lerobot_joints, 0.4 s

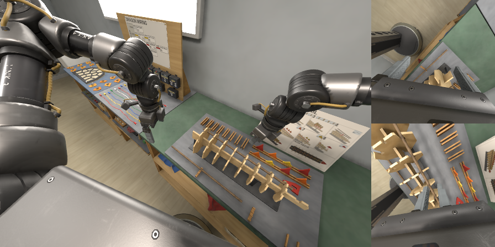R joints 110 22 -116 107 -63 6 -60, 531 -154 269, 12 6 -99, 81 -59 6, 22. L joints 121 41 -112 135 -73 15 101, 401 260 323, 0 0 -100, 99 16 0, 110. Torso joints 884. Base. Camera 125 27 728, 63 23 -74, 34 -94 0
{"right_j1.pos": 110.4, "right_j2.pos": 21.9, "right_j3.pos": -116.1, "right_j4.pos": 106.9, "right_j5.pos": -63.1, "right_j6.pos": 6.5, "right_j7.pos": -60.0, "right_grip.pos": 20, "left_j1.pos": 120.6, "left_j2.pos": 40.5, "left_j3.pos": -112.4, "left_j4.pos": 134.6, "left_j5.pos": -72.6, "left_j6.pos": 15.0, "left_j7.pos": 101.1, "left_grip.pos": 100, "t1.pos": 883.6, "forward.pos": 0.0, "left.pos": 0.0, "turn_left.pos": 0.0}

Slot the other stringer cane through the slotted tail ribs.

{"right_j1.pos": 108.3, "right_j2.pos": 13.7, "right_j3.pos": -114.4, "right_j4.pos": 120.6, "right_j5.pos": -61.3, "right_j6.pos": -5.7, "right_j7.pos": -45.0, "right_grip.pos": 20, "left_j1.pos": 120.6, "left_j2.pos": 40.5, "left_j3.pos": -112.4, "left_j4.pos": 134.4, "left_j5.pos": -72.6, "left_j6.pos": 15.2, "left_j7.pos": 100.9, "left_grip.pos": 100, "t1.pos": 883.4, "forward.pos": 0.0, "left.pos": 0.0, "turn_left.pos": 0.0}
